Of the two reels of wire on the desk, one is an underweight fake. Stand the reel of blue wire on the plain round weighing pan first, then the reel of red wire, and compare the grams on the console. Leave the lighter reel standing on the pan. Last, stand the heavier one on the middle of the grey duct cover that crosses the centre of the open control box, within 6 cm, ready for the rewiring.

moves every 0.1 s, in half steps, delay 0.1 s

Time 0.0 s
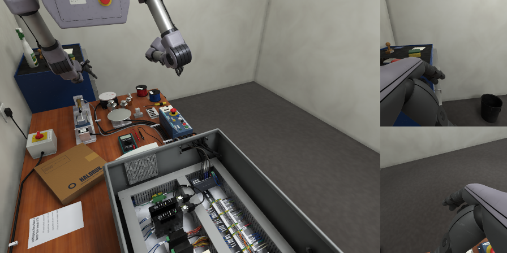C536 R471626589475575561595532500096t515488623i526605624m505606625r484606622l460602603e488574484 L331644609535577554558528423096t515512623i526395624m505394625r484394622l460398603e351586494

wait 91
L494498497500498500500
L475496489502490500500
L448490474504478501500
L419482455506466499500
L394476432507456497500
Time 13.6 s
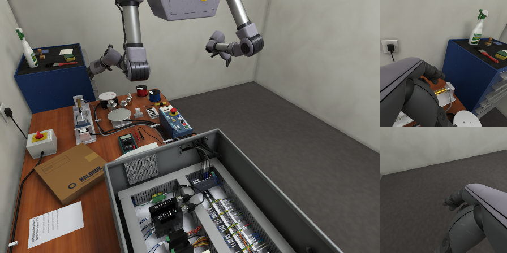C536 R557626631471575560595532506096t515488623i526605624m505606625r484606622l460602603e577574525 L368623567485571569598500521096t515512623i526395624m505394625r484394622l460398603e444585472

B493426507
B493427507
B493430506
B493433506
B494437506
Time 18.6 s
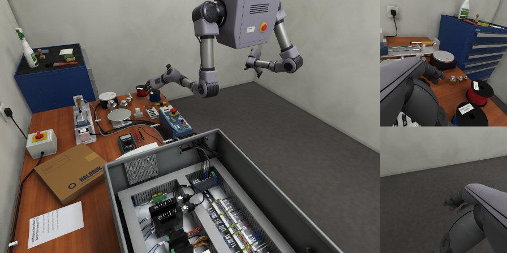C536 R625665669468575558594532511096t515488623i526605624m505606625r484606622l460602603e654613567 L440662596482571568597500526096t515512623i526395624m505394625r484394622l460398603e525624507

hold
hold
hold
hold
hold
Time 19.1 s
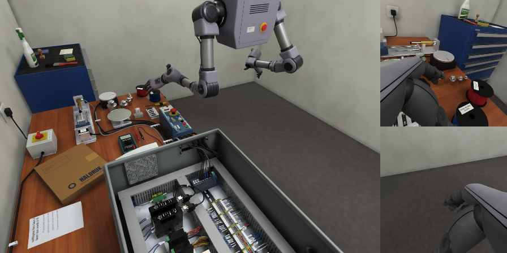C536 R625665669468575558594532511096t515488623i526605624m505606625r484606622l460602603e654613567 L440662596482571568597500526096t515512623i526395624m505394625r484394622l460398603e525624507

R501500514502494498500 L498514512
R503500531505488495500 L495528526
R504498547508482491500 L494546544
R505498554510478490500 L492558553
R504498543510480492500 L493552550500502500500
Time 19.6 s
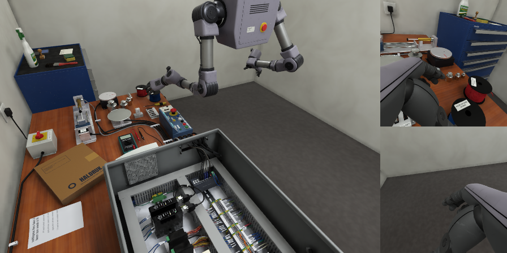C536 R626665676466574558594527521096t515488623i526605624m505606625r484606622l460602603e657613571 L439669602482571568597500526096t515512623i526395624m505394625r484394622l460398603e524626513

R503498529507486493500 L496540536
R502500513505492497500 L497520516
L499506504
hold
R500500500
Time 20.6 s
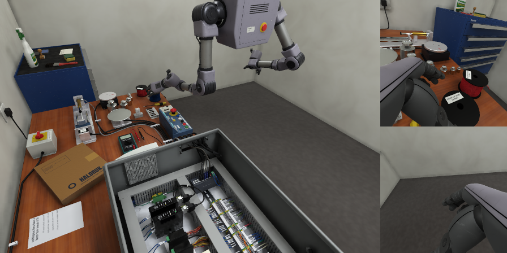C536 R626665681463573558593522531096t515488623i526605624m505606625r484606622l460602603e661612576 L438676608482571569597500525096t515512623i526395624m505394625r484394622l460398603e522628521

hold
hold
hold
L496510511
L491522527
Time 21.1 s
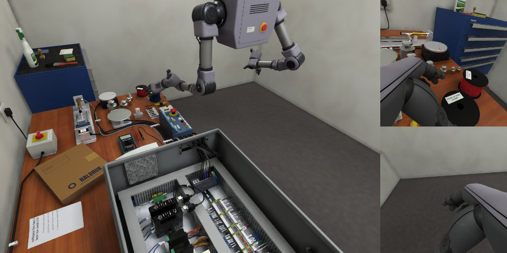C536 R626665681463573558593522531096t515488623i526605624m505606625r484606622l460602603e661612576 L438676608482571569597500525096t515512623i526395624m505394625r484394622l460398603e522628521

L488536543
L487544548
L488544545
L491536537
L493526525
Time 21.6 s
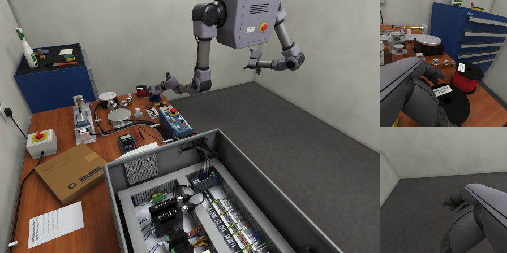C536 R626665681463573558593522531096t515488623i526605624m505606625r484606622l460602603e661612576 L435686619482571569597500525096t515512623i526395624m505394625r484394622l460398603e517629532

L495520515
L497510508
hold
hold
hold
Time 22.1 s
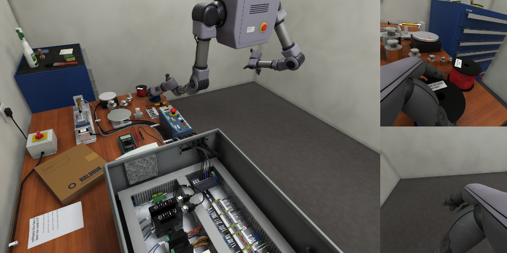C536 R626665681463573558593522531096t515488623i526605624m505606625r484606622l460602603e661612576 L434689622482571569597500525096t515512623i526394624m505394625r484394622l460398603e514629536

hold
hold
hold
hold
Lt500498501i500502501m500502500r500502500l500501501
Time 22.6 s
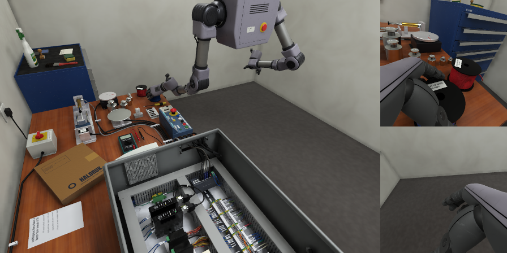C536 R626665681463573558593522531096t515488623i526605624m505606625r484606622l460602603e661612576 L434689622482571569597500525096t515512623i526394624m505394625r484394622l460398603e514629536

Lt500496501i500505501m500505500r500505500l501503502
Lt500496501m500505500
Lt500495501i500501500m500505500r500505500
Lt500494500i500499500m500505500r500505500l501504502
Lt500495500m500505500r500505500l501504502
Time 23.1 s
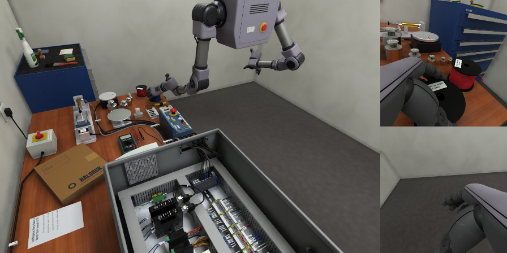C536 R626665681463573558593522531096t515488623i526605624m505606625r484606622l460602603e661612576 L434689622483571569597500525093t515506624i526398625m505400625r484400622l461402605e514629536

Lt500496500m500501500r500505500l501504502
Lt500495500m500499500r500505500l501504502
Lt500495500m500499500r500501500l501504502
Lt500495500l501504501
Lt500491501i500506502m500503500r500502500l500499499
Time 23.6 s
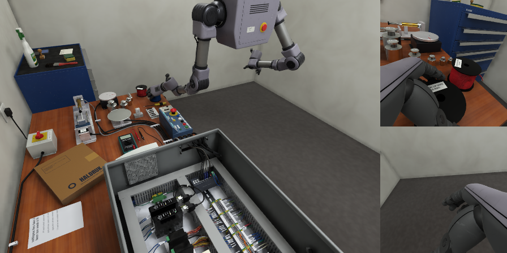C536 R626665681463573558593522531096t515488623i526605624m505606625r484606622l460602603e661612576 L434689622483571569597500525085t515499624i526397625m505401625r485404621l463409608e514629536

Lt501474499i499515503m500508500r500504501
Lt502459495i498523503m500513500r500506501
Lt503457493i498523503m500513500r500507501
Lt503458492i498525501m500516499l499497499
L500502500i498526501m500517499r500508501l500499500
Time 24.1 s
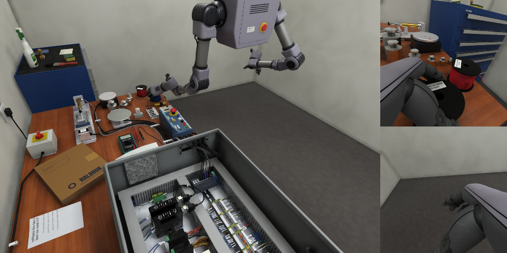C536 R626665681463573558593522531096t515488623i526605624m505606625r484606622l460602603e661612576 L434689622482571569597500525075t515491624i525400626m505402625r485404622l463410609e514629536

Lt503462492l500499500
Li498526501
hold
hold
hold
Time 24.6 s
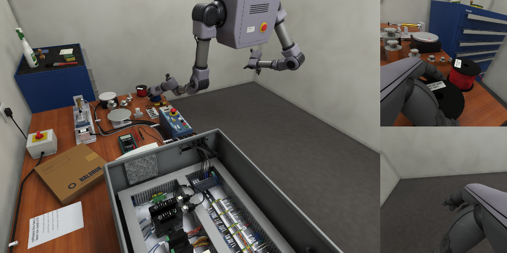C536 R626665681463573558593522531096t515488623i526605624m505606625r484606622l460602603e661612576 L434689622482571568597501525074t515491624i525402625m505403625r485404622l463410609e514629536

R499500504500498498500 L500484500
R501500508500496498500 L500462500500498498500
R501498514503492496500 L498430502
R501498518505490495500 L496408499500496500500
R502500523507486493500 L490398486500492500500
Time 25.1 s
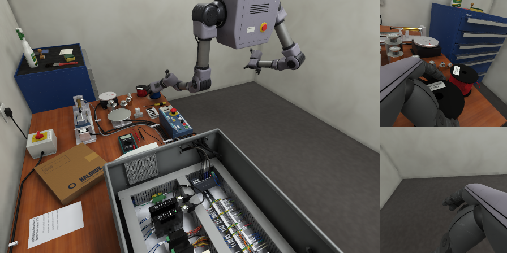C536 R627665683462573557592520535096t515488623i526605624m505606625r484606622l460602603e661611578 L434679622482571568597500526074t515491624i525402625m505403625r485404622l463410609e517629535

R501500527507484493500 L479404470500486500500
R503500531507482493500 L463420449500480500500
R502500533507482493500 L449444432500478502500
R502498535508482491500 L442466416500476502500
R502498535508482491500 L439484412500474500500
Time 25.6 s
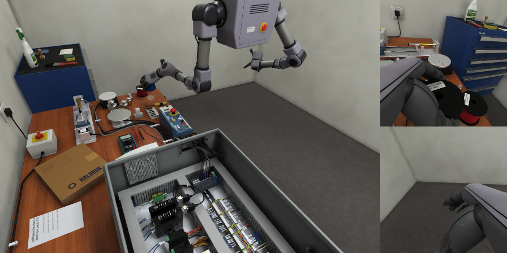C536 R627664691458572556586512549096t515488623i526605624m505606625r484606622l460602603e665610583 L426660610472571565592500540074t515491624i525402625m505403625r485404622l463410609e517629529

R501498537510484492500 L437492411500474500500
R501498537509484494500 L436494413498474500500
R502500533507486493500 L438494414498474502500
R503500529505488495500 L440494414500472502500
R502498525503492496500 L439494412500472500500
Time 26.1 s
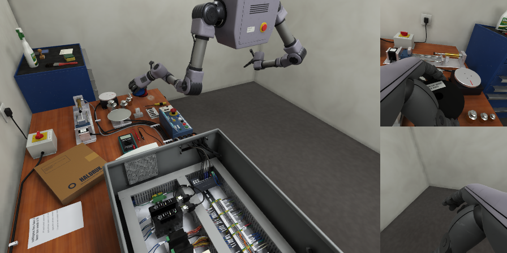C536 R628664700455571555579502561096t515488623i526605624m505606625r484606622l460602603e668608590 L409658587458571557580499560074t515491624i525402625m505403625r485404622l463410609e503625514

R500498520502494498500 L437492411498474500500
L435492411498476500500
L438494414498476500500
L439500412500478500500
L440508418500482502500
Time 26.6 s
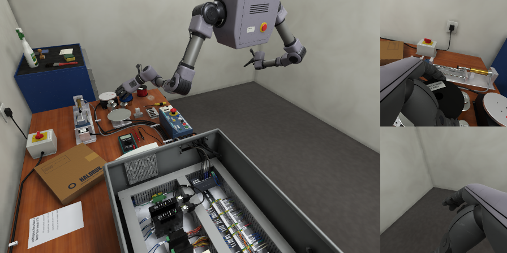C536 R628664703454571554577501564096t515488623i526605624m505606625r484606622l460602603e669607593 L393657564447571546565499576074t515491624i525402625m505403625r485404622l463410609e489616501

L448530430498488502500
L463550447498492500500
L481556470
L496546491
L502528500t504462493i499524502r500507500
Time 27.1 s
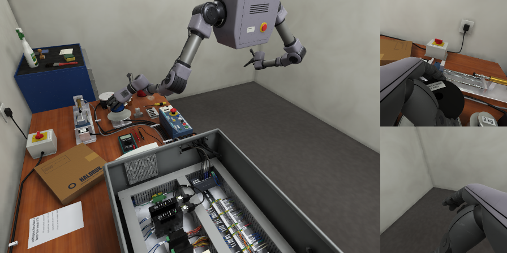C536 R628664703454571554577500564096t515488623i526605624m505606625r484606622l460602603e669608593 L383668550443571542559500581074t515491624i525402625m505403625r485404622l463410609e483612498

hold
hold
hold
Li499525502r500508500
hold
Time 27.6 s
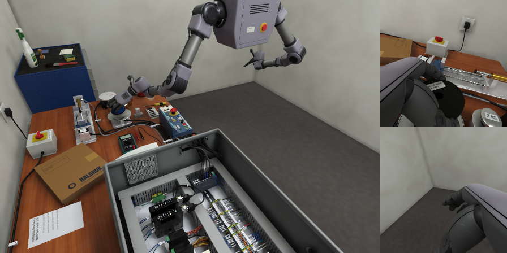C536 R628664703454570554577500564096t515488623i526605624m505606625r484606622l460602603e669608593 L383670550443571541559500581074t515491624i525401626m505403625r485404622l463410609e484614500

L498496500
L496496499
hold
hold
hold
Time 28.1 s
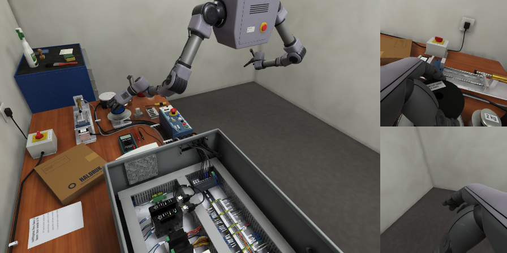C536 R628664703454570554577500564096t515488623i526605624m505606625r484606622l460602603e669608593 L383670550443571541559500581074t515491624i525401626m505403625r485404621l463410609e484614500

hold
hold
hold
hold
hold
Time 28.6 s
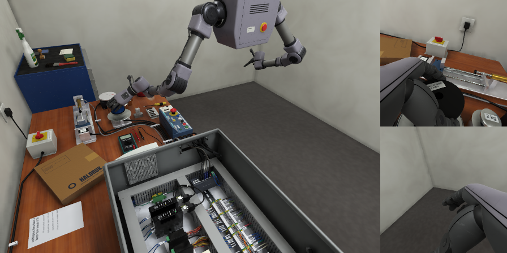C536 R628664703454570554577500564096t515488623i526605624m505606625r484606622l460602603e669608593 L383670550443571541559500581074t515491624i525401626m505403625r485404621l463410609e484614500

hold
Li499525501r500508501
Li499525501r500508501
L500502500498500502500i499524501r500508500
L500512500495500503500i499524502r500508500
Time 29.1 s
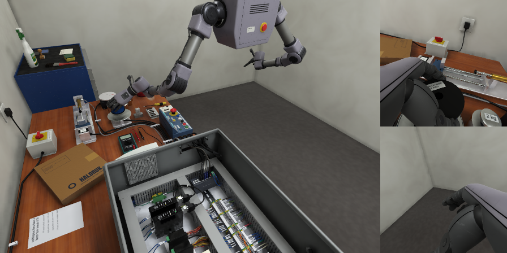C536 R628664703454570554577500564096t515488623i526605624m505606625r484606622l460602603e669608593 L383670550443571541559500581074t516491624i525402625m505403625r485404622l463410609e484614500

L500522500493500505500i499524502r500508500
L500526500491500504500i499524502r500508500
L502526502493500505500i499524502r500509501
L502522502i499524502r500509501
L500516500i499524502r500509501
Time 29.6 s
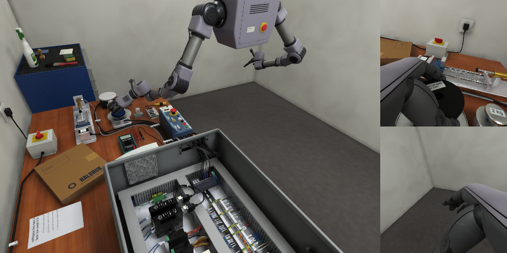C536 R628664703454570554577500564096t515488623i526605624m505606625r484606622l460602603e669608593 L383676550440571537559507581074t516491624i525401626m505403625r485404621l463410609e485617505

Li499524502r500508500
L498500498i499524502r500508500
Li499524502r500508500
Li499524502r500508500
L500498500i499524501r500509501
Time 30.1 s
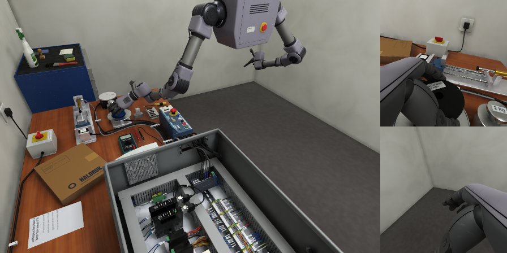C536 R628664703454570554577500564096t515488623i526605624m505606625r484606622l460602603e669608593 L383678550440571537559507581074t516491624i525401626m505403625r485404621l463410609e486618507

Li499524501r500509501
Li499524502r500509501
Li499524502r500508500
L500500500t502467495i499520502m500514499r500507500
Lt501486499i500509501m500506500r500503500
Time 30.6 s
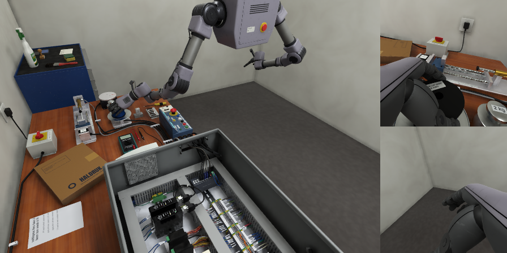C536 R628664703454570554577500564096t515488623i526605624m505606625r484606622l460602603e669608593 L383678550440571537559507581074t516491624i525402626m505403625r485404621l463410609e486618507

Lt500501500i500501500m500500501r500500501
Li500499500m500499500r500499500
hold
Lt500499500m500499499r500499500l500498499
Lt501500500i500498500m500498500r500498500l499497499
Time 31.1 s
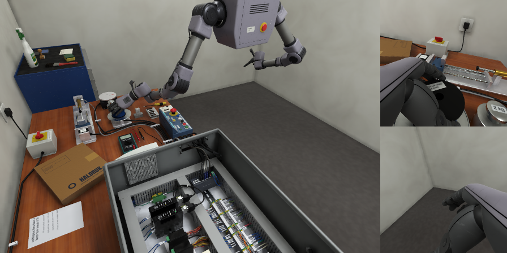C536 R628664703454570554577500564096t515488623i526605624m505606625r484606622l460602603e669608593 L383678550440571537559507581079t515495624i525399625m505401625r485403621l463410609e486618507

Lt500505500i501495499m500494500r500494500l499494498
Lt500512500m500493500r499493500l498492497
Lt500519498r499493500l498492496
Lt500514499l498492496
Lt500506499
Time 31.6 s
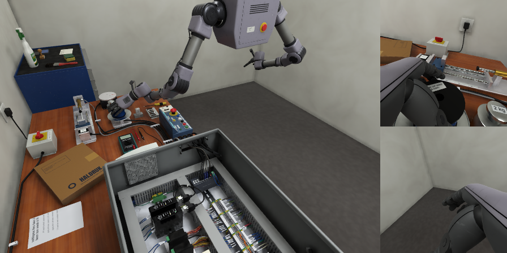C536 R628664703454570554577500564096t515488623i526605624m505606625r484606622l460602603e669608593 L383678550440571537559507581096t515510623i526395624m505394625r484394622l461402605e486618507

hold
hold
hold
hold
hold
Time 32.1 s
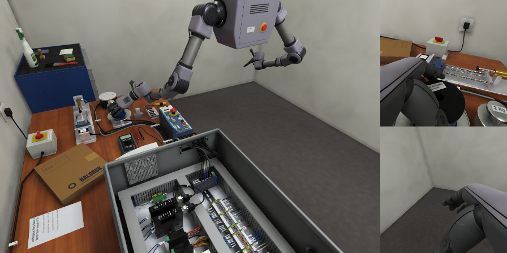C536 R628664703454570554577500564096t515488623i526605624m505606625r484606622l460602603e669608593 L383678550440571537559507581096t515512623i526395624m505394625r484393622l460397603e486618507

hold
hold
L507490495
L518478489
L525472484
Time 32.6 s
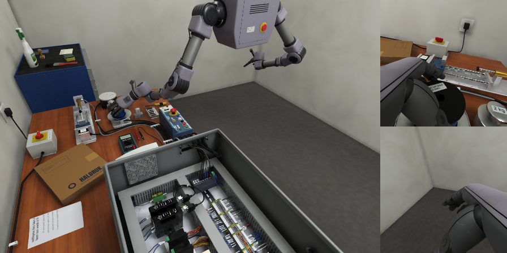C536 R628664703454570554577500564096t515488623i526605624m505606625r484606622l460602603e669608593 L384676550440571537559507581096t515512623i526395624m505394625r484393622l460397603e486617506

L523472484
L516480491
L507490497
hold
L500500500
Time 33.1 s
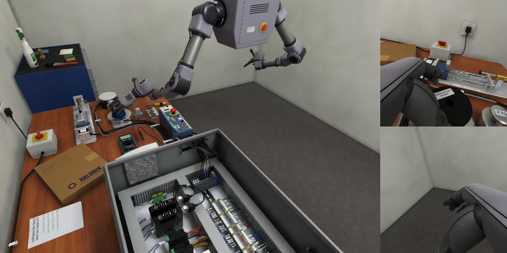C536 R628664703454570554577500564096t515488623i526605624m505606625r484606622l460602603e669608593 L388671547440571537559507581096t515512623i526395624m505394625r484393622l460397603e488615498

hold
hold
hold
L500502498
hold
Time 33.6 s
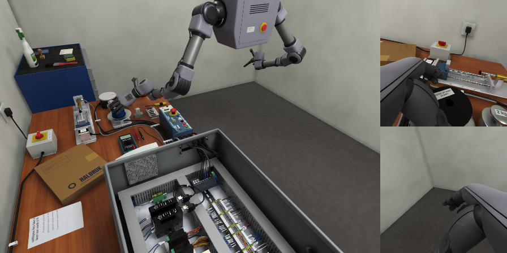C536 R628664703454570554577500564096t515488623i526605624m505606625r484606622l460602603e669608593 L388671547440571537559507581096t515512623i526395624m505394625r484393622l460397603e488615498

hold
hold
hold
hold
hold
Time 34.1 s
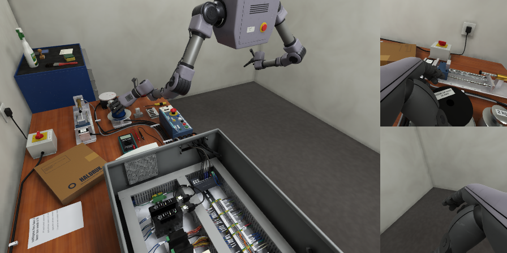C536 R628664703454570554577500564096t515488623i526605624m505606625r484606622l460602603e669608593 L388672547440571537559507581096t515512623i526395624m505394625r484393622l460397603e488615498

hold
hold
hold
hold
hold
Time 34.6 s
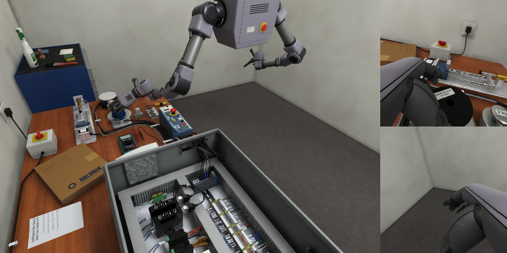C536 R628664703454570554577500564096t515488623i526605624m505606625r484606622l460602603e669608593 L388672547440571537559507581096t515512623i526395624m505394625r484393622l460397603e488615498

hold
hold
hold
hold
hold
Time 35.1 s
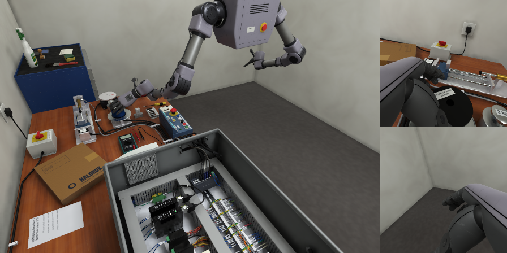C536 R628664703454570554577500564096t515488623i526605624m505606625r484606622l460602603e669608593 L388672547440571537559507581096t515512623i526395624m505394625r484393622l460397603e488615498

hold
hold
hold
hold
hold
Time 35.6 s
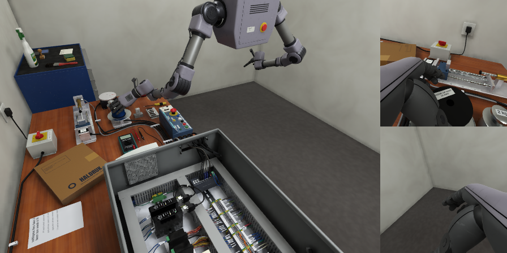C536 R628664703454570554577500564096t515488623i526605624m505606625r484606622l460602603e669608593 L388672547440571537559507581096t515512623i526395624m505394625r484393622l460397603e488615498

hold
hold
hold
hold
hold
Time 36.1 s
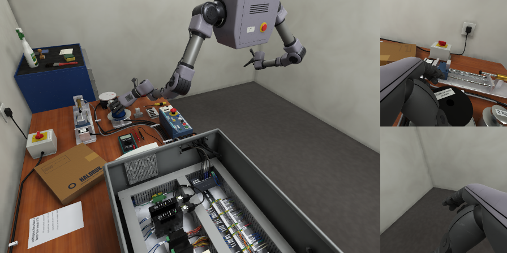C536 R628664703454570554577500564096t515488623i526605624m505606625r484606622l460602603e669608593 L388672547440571537559507581096t515512623i526395624m505394625r484393622l460397603e488615498

hold
hold
hold
hold
hold
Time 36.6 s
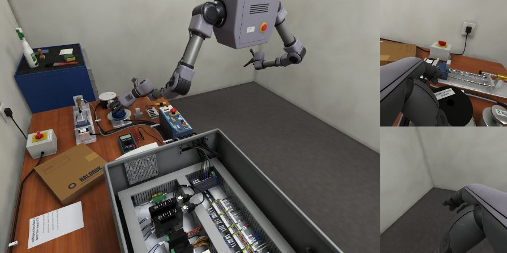C536 R628664703454570554577500564096t515488623i526605624m505606625r484606622l460602603e669608593 L388672547440571537559507581096t515512623i526395624m505394625r484393622l460397603e488615498

hold
hold
hold
hold
hold
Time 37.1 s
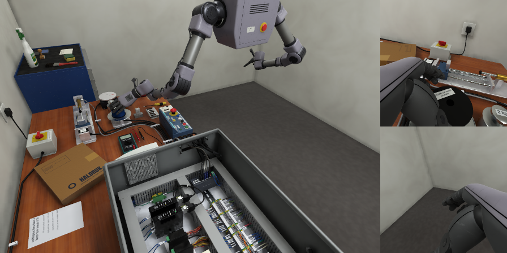C536 R628664703454570554577500564096t515488623i526605624m505606625r484606622l460602603e669608593 L388672547440571537559507581096t515512623i526395624m505394625r484393622l460397603e488615498

hold
hold
hold
hold
hold
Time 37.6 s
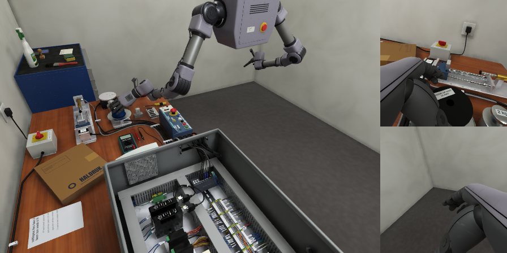C536 R628664703454570554577500564096t515488623i526605624m505606625r484606622l460602603e669608593 L388672547440571537559507581096t515512623i526395624m505394625r484393622l460397603e488615498

hold
hold
hold
hold
hold
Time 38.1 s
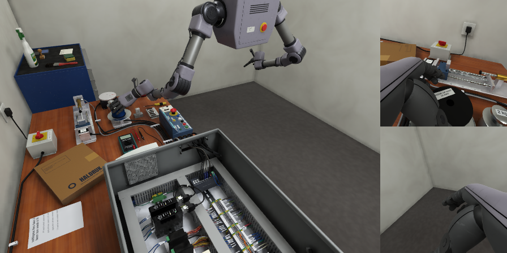C536 R628664703454570554577500564096t515488623i526605624m505606625r484606622l460602603e669608593 L388672547440571537559507581096t515512623i526395624m505394625r484393622l460397603e488615498

hold
hold
hold
hold
hold
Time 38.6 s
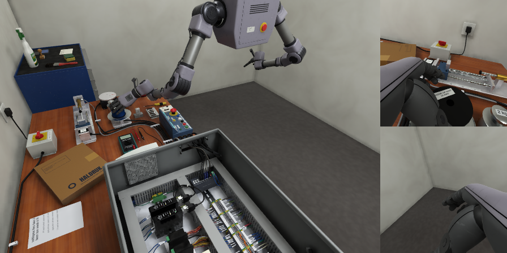C536 R628664703454570554577500564096t515488623i526605624m505606625r484606622l460602603e669608593 L388672547440571537559507581096t515512623i526395624m505394625r484393622l460397603e488615498

hold
hold
hold
L493508507500498498500
L487514514503494494500
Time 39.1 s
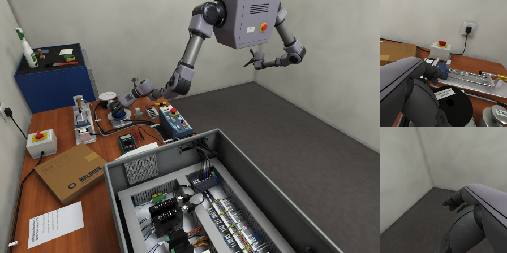C536 R628664703454570554577500564096t515488623i526605624m505606625r484606622l460602603e669608593 L388672547440571537559507581096t515512623i526395624m505394625r484393622l460397603e488615498

L483518517505492493500
L483520513505490493500
L486518510503494494500
L488514508503496496500
L493508505
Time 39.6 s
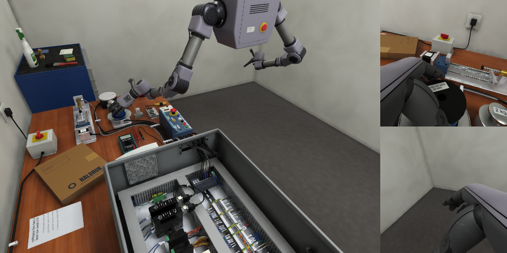C536 R628664703454570554577500564096t515488623i526605624m505606625r484606622l460602603e669608593 L384677550442573536554501584096t515512623i526395624m505394625r484393622l460397603e486617506

hold
hold
hold
hold
hold
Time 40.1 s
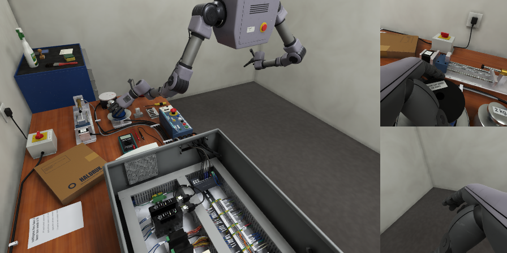C536 R628664703454570554577500564096t515488623i526605624m505606625r484606622l460602603e669608593 L383677551442573536553500585096t515512623i526395624m505394625r484393622l460397603e485618508

hold
hold
Lt500490502i499507501m500504500r500504500l501503501
Lt500489502i499509501m500505500r500505500l501504502
Lt500490501i500503501m500506500r500505500
